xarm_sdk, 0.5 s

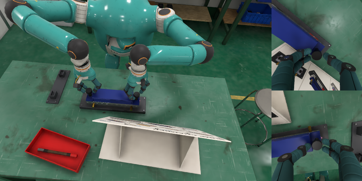R 511 -108 105, 0 0 -100, -14 -99 0, 30, tips 0 -25 145, 12 22 147, -12 22 146. L 512 110 105, 0 1 -100, -58 82 1, 31, tips 0 26 146, 12 -22 146, -12 -23 147. Base. Camera 971 96 757, -59 1 -81, -6 100 6
right.set_servo_cartesian([510.7, -108.3, 104.5, 179.9, -0.1, -7.8])
right.set_gripper_position(200)
right.move_thumb(0.0, -24.9, 145.1)
right.move_index(11.5, 22.1, 146.7)
right.move_middle(-11.5, 21.6, 146.3)
left.set_servo_cartesian([511.7, 109.9, 105.3, 179.4, 0.3, -144.8])
left.set_gripper_position(210)
left.move_thumb(0.0, 25.6, 145.6)
left.move_index(11.5, -22.0, 146.5)
left.move_middle(-11.5, -23.3, 146.9)
base.move(0.0, 0.0, 0.0)

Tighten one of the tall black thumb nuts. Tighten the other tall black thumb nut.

right.set_servo_cartesian([510.8, -108.4, 104.6, 179.9, -0.1, 20.8])
right.set_gripper_position(222)
right.move_thumb(0.0, -25.9, 145.1)
right.move_index(11.5, 23.7, 146.6)
right.move_middle(-11.5, 24.0, 146.2)
left.set_servo_cartesian([511.6, 109.8, 105.2, 179.9, 0.6, -116.0])
left.set_gripper_position(219)
left.move_thumb(0.0, 24.9, 145.6)
left.move_index(11.5, -24.2, 146.9)
left.move_middle(-11.5, -24.9, 146.9)
base.move(0.0, -0.2, 0.0)
